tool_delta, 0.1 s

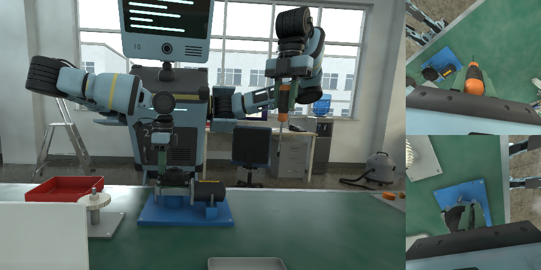R -121 208 626, -1 100 -1, -3 1 100, 8. L 226 -10 577, -1 100 1, 72 1 -69, 29. Base. Camera 318, 1 15 99, 100 -4 0

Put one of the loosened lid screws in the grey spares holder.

R500500497500500500492 L500500500500500500471 B500500500
